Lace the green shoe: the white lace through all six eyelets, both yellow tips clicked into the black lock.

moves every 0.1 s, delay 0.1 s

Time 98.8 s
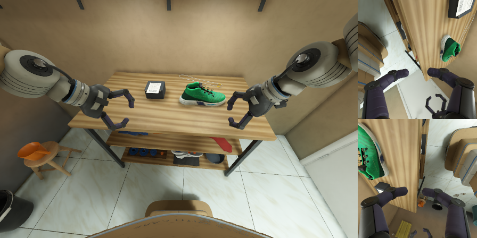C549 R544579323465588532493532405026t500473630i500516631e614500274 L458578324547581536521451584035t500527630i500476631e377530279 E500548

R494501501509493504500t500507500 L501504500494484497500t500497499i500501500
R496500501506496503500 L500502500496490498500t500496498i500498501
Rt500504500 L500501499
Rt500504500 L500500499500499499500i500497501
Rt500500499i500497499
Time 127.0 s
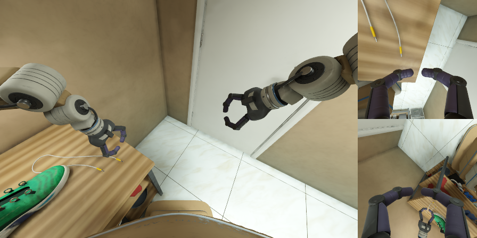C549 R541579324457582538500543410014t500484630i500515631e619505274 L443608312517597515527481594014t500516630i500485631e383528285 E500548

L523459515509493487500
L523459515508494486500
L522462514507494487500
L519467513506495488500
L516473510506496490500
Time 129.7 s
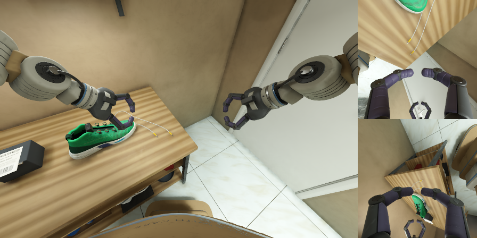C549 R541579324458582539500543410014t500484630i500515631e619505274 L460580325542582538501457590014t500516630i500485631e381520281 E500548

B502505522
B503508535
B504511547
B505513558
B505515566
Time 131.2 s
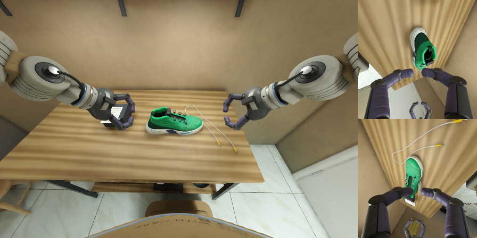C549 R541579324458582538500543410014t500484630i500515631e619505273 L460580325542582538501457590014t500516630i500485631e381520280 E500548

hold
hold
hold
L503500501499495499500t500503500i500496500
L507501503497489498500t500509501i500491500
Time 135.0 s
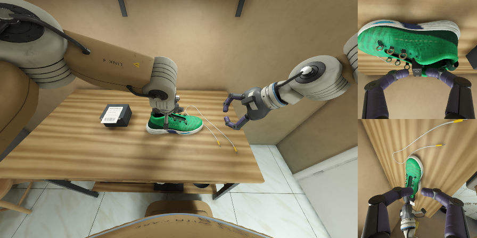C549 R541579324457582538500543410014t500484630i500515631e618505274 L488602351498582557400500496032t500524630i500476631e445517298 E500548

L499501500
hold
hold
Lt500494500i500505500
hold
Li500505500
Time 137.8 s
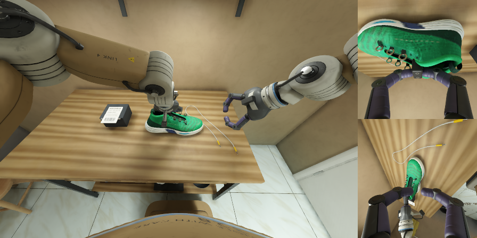C549 R541579324457582538500543410014t500484630i500515631e618505274 L489599351502584554400498506013t500516630i500486631e443516298 E500548

L504496494493525502500e485494500
L505497494494526502500
L505497494495526501500
L504498494495527500500
L504498495496527499500
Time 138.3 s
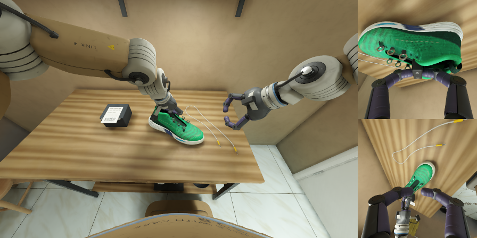C549 R541579324457582538500543410014t500484630i500515631e618505273 L493599348519590539413497550013t500516630i500486631e434513298 E500548

L504498495497527498500
L504498494499526497500
L505497494500526495500
L505497494500526494500
L504498494501526494500
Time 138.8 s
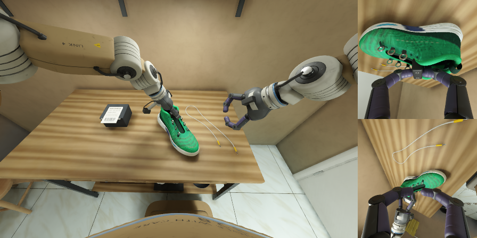C549 R541579324457582538500543410014t500484630i500515631e618505273 L497599345539590520449503586013t500516630i500486631e427515299 E500548

L504499495503525493500
L504499495504524493500e497508502
L503501495503520494500e500507502
L503502496502515494500
L501504497501509496500
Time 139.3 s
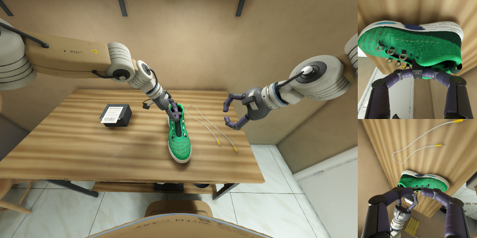C549 R541579324457582539500543410014t500484630i500515631e618505273 L500599342554584503492501600013t500516630i500486631e424519300 E500548

L499505498501504498500
L499504498
L499502499
L499500499
hold
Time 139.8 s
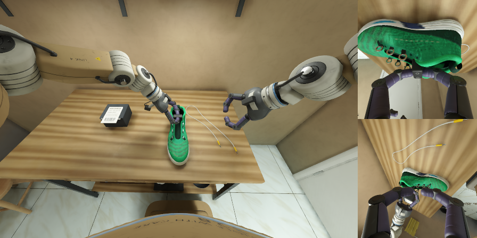C549 R541579324457582538500543410014t500484630i500515631e618505273 L501602342558582499501500600013t500516630i500486631e423522301 E500548

L499499498
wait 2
L499499498t500496498i500508496
Lt500500499i500501500
Lt500502500i500498500
Lt500504500i500496500
Lt500509500i500490500
Lt500509500i500490499
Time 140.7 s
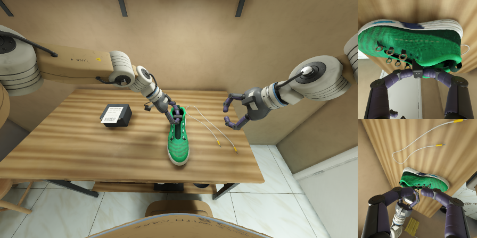C549 R541579324457582538500543410014t500484630i500515631e618505273 L501602342557582499501500600020t500519630i500483631e423523301 E500548

Lt500504500i500494500
hold
hold
Lt500499500
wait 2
L497495499
L494491499
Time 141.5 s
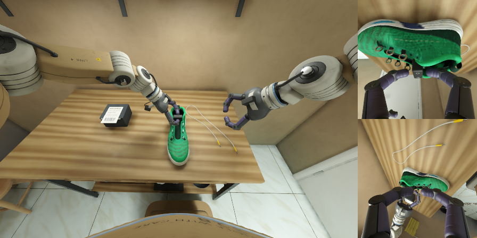C549 R541579324457582538500543410014t500484630i500515631e618505273 L501602342557582499501500600032t500525630i500476631e423523301 E500548

L489485498
L485480498
R500502499501497498500 L481480497502500501500
R501507500501492494500 L477484494505500502500
R502514501502486489500 L471494490509499503500
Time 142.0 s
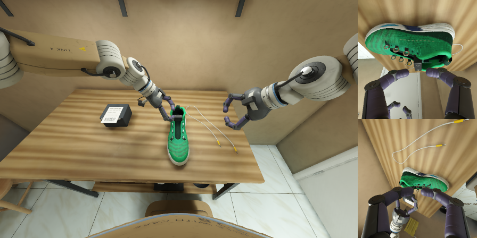C549 R541580324458582538502543410014t500484630i500515631e618505274 L494595342557582501500499600032t500525630i500476631e417517299 E500548

R504523502504477484500 L466507485513498505500
R505531503504470480500 L464517482517498507500e467500488
R507536504504465478500 L463522480519498508500e466509489
R507536505503463479500e475512526 L467521482517499507500e470516491
R506538504501460479500e471516527 L473518485514499506500e475519494
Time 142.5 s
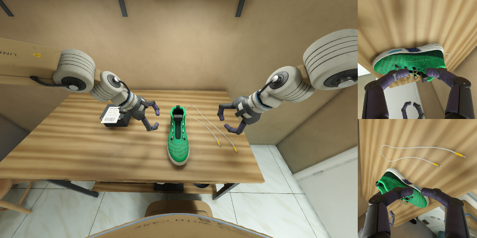C549 R545594326469592526554539426014t500484630i500515631e610506283 L476600335548584525499473596032t500525630i500476631e400514292 E500548

R505538503499460481500e469519526 L483511490509499504500e485515497
R505539502498459482500e466520525 L491505494505499503500e494508499
R505537502497460485500e467523522
R504533502496464487500e470526519
R503525501496472490500e476522514 L501499499
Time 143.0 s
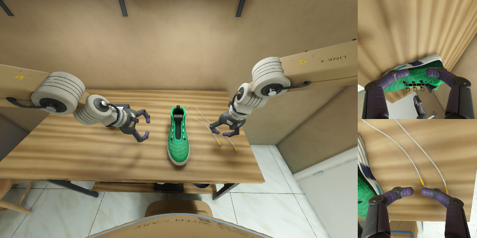C549 R548616328490599507599510488014t500484630i500515631e594517296 L468606331542582539500458591032t500525630i500476631e392520289 E500548

R501517500497480494500e482516509
R501509499498489497500e490512505 L500499498
hold
hold
R501498499501500500500
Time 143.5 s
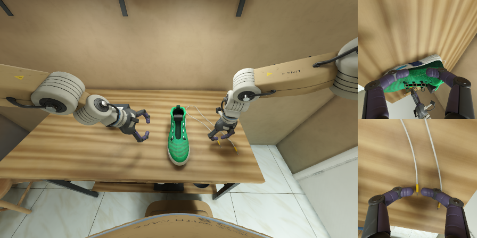C549 R549625328500600499598500520014t500484630i500515631e586524300 L468606330542582538500458591032t500525630i500476631e392520289 E500548

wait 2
R500499499
hold
R500499499 L502499499
R500499499
R500499499
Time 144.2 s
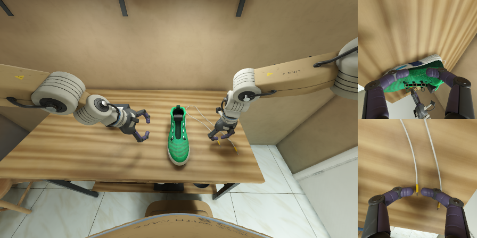C549 R549625328500600500598500520014t500484630i500515631e586524300 L468606330542582538500458591032t500525630i500476631e392520290 E500548

hold
hold
R500501499500498500500 Lt500490500i500506500
R500503499500496500500
R501506498500495500500 Lt500497500
R501508498500495500500 Lt500499500i500506500
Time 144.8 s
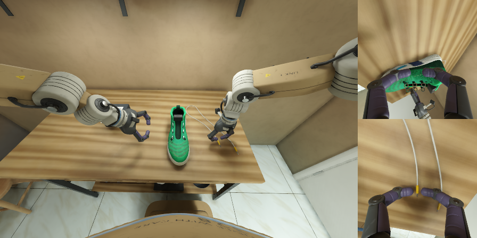C549 R549627328500600500597500524014t500484630i500515631e586525301 L468606330542582538500458591019t500516630i500480631e393520290 E500548

R500509499
R500508499500499500500
R501505499 Lt500501499i500502498
R501503499 Lt500497498i500507496
Lt500500499i500503498
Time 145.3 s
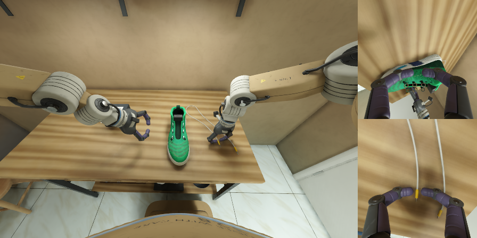C549 R549631328500600499596500528014t500484630i500515631e585528301 L468606330542582538500458591015t500517630i500486630e393520290 E500548

Lt500497499i500506498
Lt500499501i500497502
Lt500499501
Rt500505500i500495500
hold
Rt500505500i500495500
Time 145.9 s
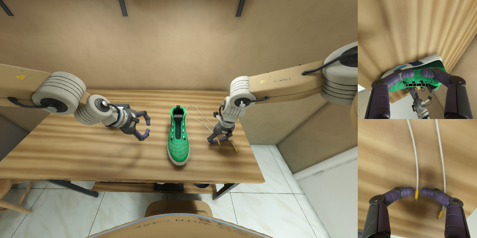C549 R549632328500600500596500528010t500486630i500513631e585528301 L468606330542582538500458591012t500515630i500486630e393520290 E500548

Rt500504500i500495500
Rt500503500i500495500
Rt500499500i500499500
Rt500500498i500497497
Rt500502497i500495496
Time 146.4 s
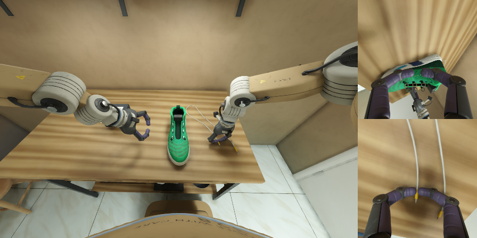C549 R549631328500600500596500528002t500490630i500508631e585528301 L468606330542582538500458591012t500515630i500486630e393520290 E500548

Ri500496497
Rt500503499i500495498
Rt500504499
Ri500494497
hold
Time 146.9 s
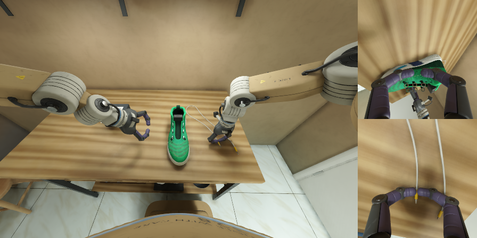C549 R549631328500600500596500528001t500490630i500507630e585528301 L468606330542582538500458591012t500515630i500486630e393520290 E500548

hold
hold
hold
hold
hold
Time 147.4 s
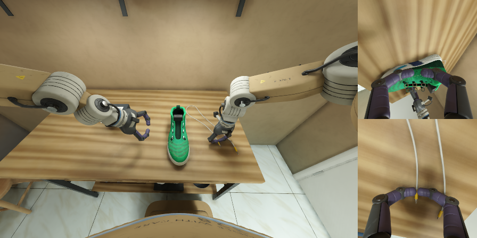C549 R549631328500600500596500528001t500490630i500507630e585528301 L468606330542582538500458591012t500515630i500486630e393520290 E500548

hold
hold
hold
R500497499
R500494498
R500489498502504501500
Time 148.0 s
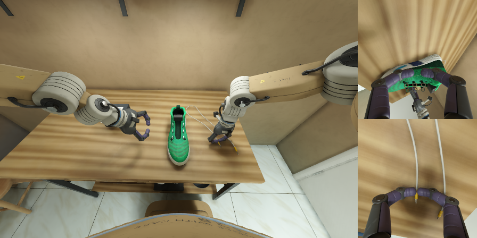C549 R549631328500600500596500528001t500490630i500507630e585528301 L468606330542582538500458591012t500515630i500486630e393520290 E500548

R498483498503510502500
R495478498503519505500 L502498498
R493476497504527507500 L505498498
R489478496505534510500 L514498496498500501500
R483483495505539512500 L522498493497499501500
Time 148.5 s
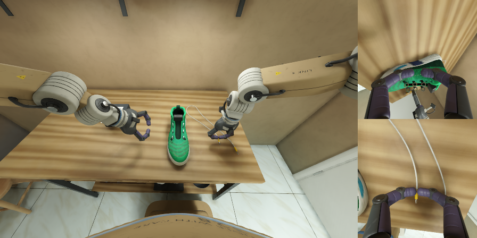C549 R547622327494600506600506501001t500490630i500507630e591524299 L469606330542582538500458591012t500515630i500486630e393520290 E500548

R478489495504543515500 L530497491496498502500
R474494494503544517500 L535497490495498502500
R472496493501544519500e503512501 L540497489494498503500e547489513
R472496493500543520500e500511502 L540497489494498503500
R473497493499540521500 L538497489495498502500
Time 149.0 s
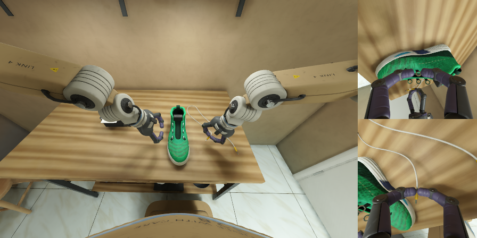C549 R534617325478595524565533432000t500490630i500507630e597528298 L486605326538587532498466594012t500515630i500486630e412516297 E500548

R472497494498538522500 L535498490495499502500
R475498495498529517500 L527502492496499502500
R478499495498520513500 L519506494
R482500495499511507500 L509508497499500500500
R485500496500504503500 L503509498
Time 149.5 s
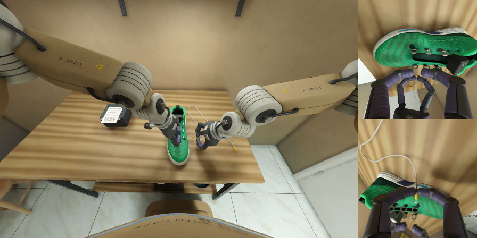C549 R520616323466586538502541409001t500490630i500507630e593535300 L502606322534591526497473596012t500515630i500486630e431516299 E500548

R490500498 L500507498
R494499498 L499504498
L499502499
hold
hold
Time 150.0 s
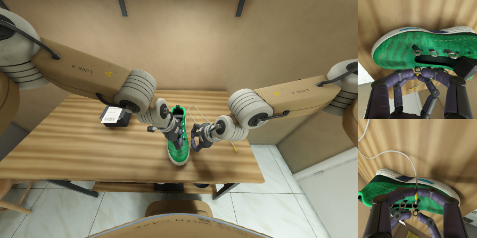C549 R515616322465585539497541409001t500490630i500507630e589536301 L503610321534591525497474597012t500515630i500486630e433519300 E500548

R499499499
hold
hold
hold
hold
hold
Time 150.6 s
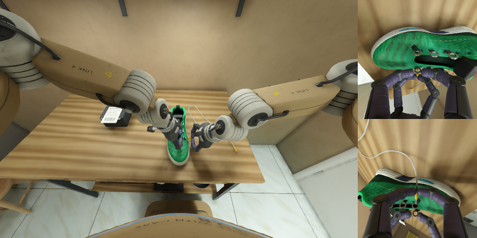C549 R515616323465585539497541409001t500490630i500507630e589536301 L503610321534591525497474597012t500515630i500486630e432519300 E500548

L499499499
hold
hold
R499498499500501499500
R497497499499502498500
R494497499499503498500 L499499499
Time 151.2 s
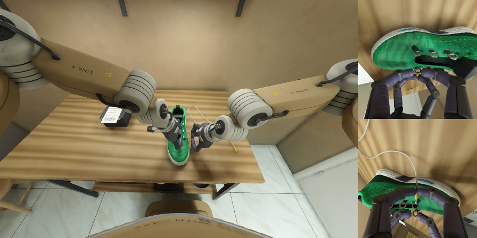C549 R515616323466585539497541409001t500490630i500507630e589536301 L503610321534591525497474597012t500515630i500486630e432519300 E500548

R493497498500503498500 L499500499
R492496498500502498500 L500501499
R491496498 L501502500
R492496498 L501502500
R492495498 L501502500
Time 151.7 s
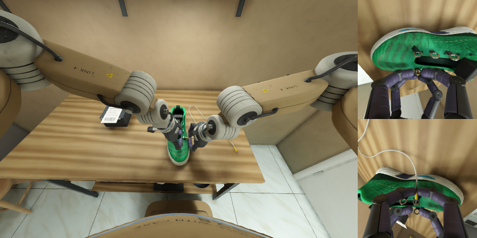C549 R511615322470587540495540409001t500490630i500507630e581533303 L503611322534591525497474597012t500515630i500486630e433519301 E500548

R492495498 L501502500
R493496497 L501501500
R495497498 L500500499
R497498498 L500500499
R498498498
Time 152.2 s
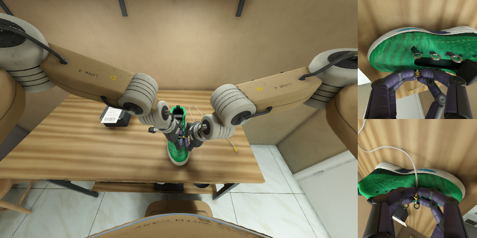C549 R508614322470587540495540409001t500490630i500507630e577532303 L504613322534591525497474597012t500515630i500486630e433521301 E500548

hold
hold
hold
hold
hold
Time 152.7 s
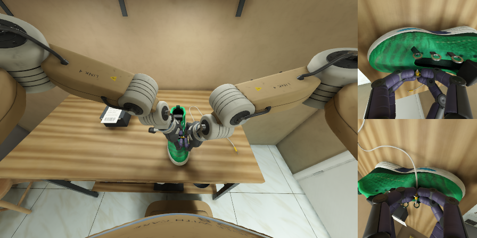C549 R507614322470587540495540409001t500490630i500507630e577532303 L504613322534591525497474597012t500515630i500486630e433521301 E500548

Rt500504497i500495498 L500499499
hold
hold
hold
Lt500495500i500505500
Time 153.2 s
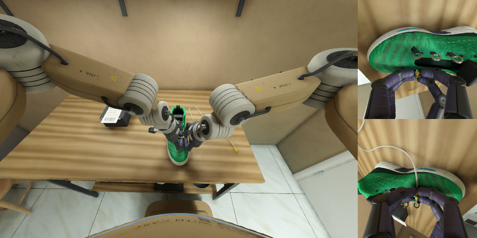C549 R507614322470587540495540409000t500491630i500508631e577532303 L504613322534591525497474597012t500515630i500486630e433521301 E500548

hold
Lt500495500
Lt500496500i500505500
Lt500501500i500502499
Lt500499498i500505497
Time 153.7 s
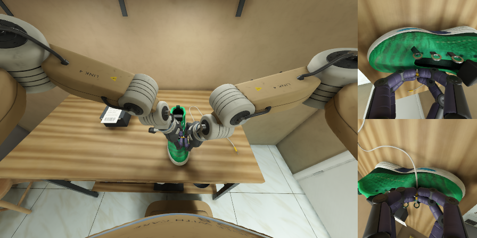C549 R507614322470587540495540409000t500491630i500508631e577532303 L504613322534591525497474597003t500510630i500490631e433521301 E500548

Li500506496
Lt500497498
Lt500496498
hold
hold
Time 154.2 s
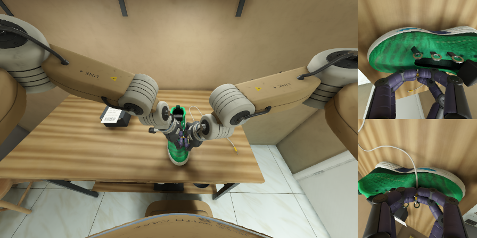C549 R507614322470587540495540409000t500490630i500507631e577532303 L504613322534591525497474597002t500510629i500491630e434521301 E500548

Lt500497499
hold
hold
Rt500502499i500496498 Lt500496498i500507497
Rt500501500i500499500 Lt500495497i500508496
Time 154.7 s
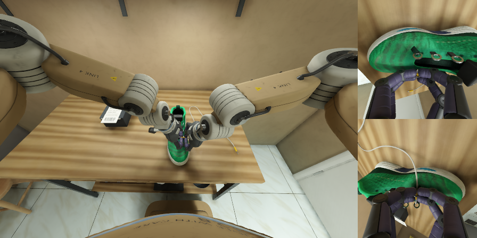C549 R507614322470587540495540409000t500490630i500507631e577532303 L504613322534591525497474597002t500510630i500491630e434521301 E500548

Rt500498500i500502500
Rt500496500i500504500 Li500509495
Rt500493500i500508500
Rt500495500
hold
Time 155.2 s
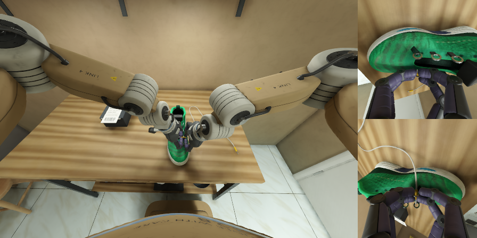C549 R507614322470587540495540409010t500485630i500512631e577532303 L504613322534591525497474597001t500509629i500491630e433521301 E500548

hold
hold
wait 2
R500498499
R501497498
R502496498 L498498498
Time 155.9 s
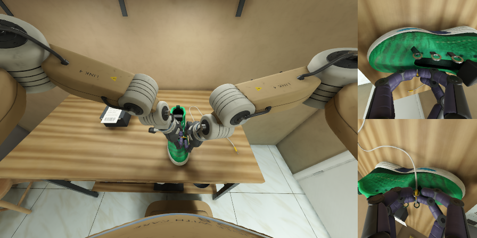C549 R507613322470587540495540409015t500484630i500515631e577532303 L504613322534591525497474597001t500509629i500491630e433521301 E500548

R504496498 L496497498500499500500
R506495497 L494496499
R508494496 L493496499499499501500
R511495497e511495498 L492496498499499501500
R512497498e511495498 L492496497
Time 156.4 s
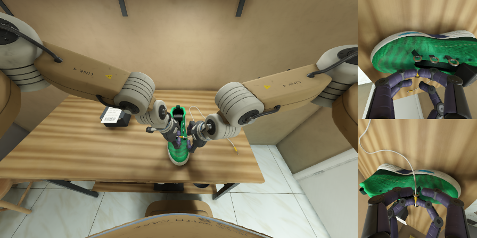C549 R511612321470587540495540409015t500484630i500515631e580531303 L501612322533591525496475597001t500509629i500491630e432520301 E500548

R510499499e511498498 L491495497
R506499499e508502499 L489495498
L488494498500501501500
L488492499500502502500
L487491500500504503500
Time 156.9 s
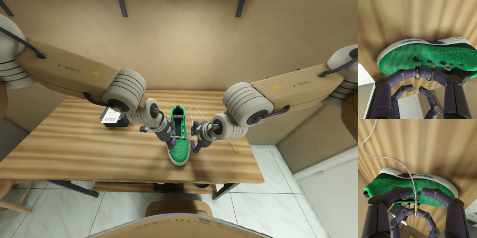C549 R514612321470587540495540409015t500484630i500515631e584530302 L496610321532591525497475597001t500509629i500491630e427518300 E500548

R501499499 L486490500500505504500
R502498500 L485491500500505503500
R504497501500499501500 L484492501500504502500e486492495
R507496503 L481495500500503500500e481496495
R511495505501498502500 L480497500500502497500e474501495
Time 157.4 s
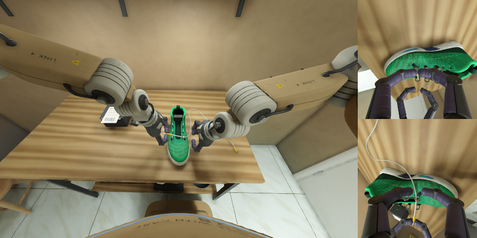C549 R516611321469586539495540409015t500484630i500515631e586530302 L487606322530593523506475597001t500509629i500491630e421513298 E500548

R512494506501498502500 L479498501500501496500e470505495
R513495506500498502500 L479498501499501496500e470506494
R512495506500497502500 L478499501499501496500
R512495506501497502500 L479499500500502496500
R513495506501498502500 L478498500500502496500
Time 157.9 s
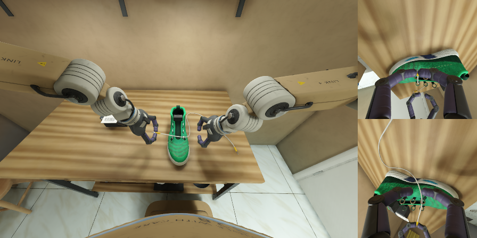C549 R522609325464585539498541409015t500484630i500515631e597531298 L476606323537590521506475597001t500509629i500491630e405515294 E500548

R512495506501498503500 L479498500499501496500
R513494506501498503500 L479499500499501496500
R513494506500498502500 L479499501500502496500
R511495505500498502500 L478499501499502496500
R508496504501498502500 L477500501499501496500
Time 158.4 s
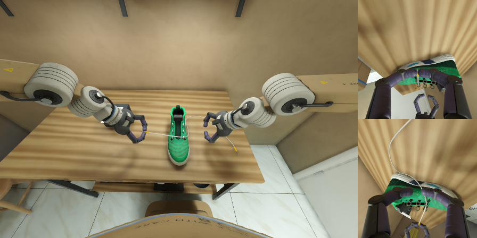C549 R529607329459583538500542409015t500484630i500515631e608533293 L464605323545587519508475597001t500509629i500491630e390519288 E500548

R505497502 L476501502498501496500
R502498501 L476501503498502496500
L476502503498503496500
L475502502497502497500
L475502502497502497500
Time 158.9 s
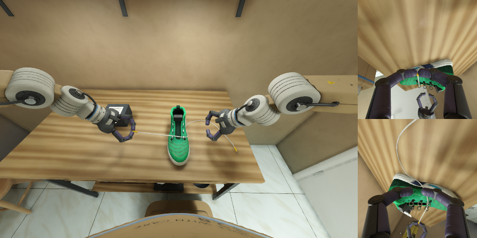C549 R531606330457582538500542409015t500484630i500515631e612533291 L451607325552584514509478597001t500509629i500491630e379524280 E500548

L477502502497502496500
L476503502497502496500
L477503503498502497500e493512495
L480504502498503498500e497512499
L486508501498503500500
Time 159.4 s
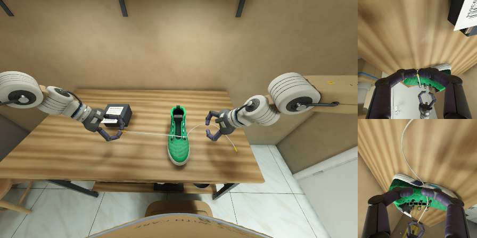C549 R531606330458582538500542409015t500484630i500515631e612533291 L438609327558581507512482598001t500509629i500491630e373529274 E500548

L498513501498503504500
L507517500499503507500
L513521499499503509500
L515523499499503510500
L516523498500503510500
